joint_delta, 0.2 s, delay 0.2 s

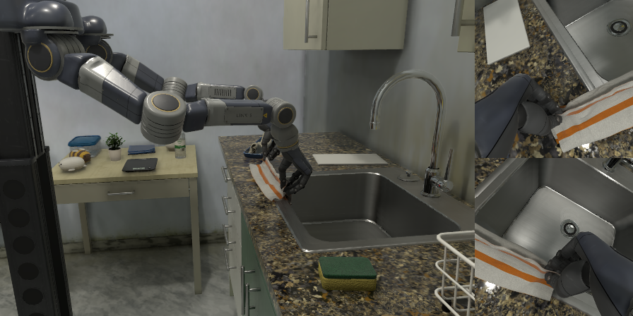R joints 22 66 -68 42 64 -65 19, 653 -168 950, -32 23 -92, 94 2 -33, 0, tips 16 37 123, 22 47 125, 4 44 124, -13 48 122, -28 49 109. L joints 15 64 -56 37 55 -66 19, 661 135 947, -33 -23 -92, -94 3 33, 0, tips 13 -38 124, 20 -47 124, 4 -48 126, -13 -47 122, -28 -49 109. Torso joints 699. Base. Camera 380 -1194 1334, 12 95 -27, 99 -13 -1

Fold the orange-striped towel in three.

R464517503442506484495500t503526488i497482490m500493496r500500500l500500500 L462525503430507491490500t504481493i500509496m501506497r500500500l500500500 B500500500
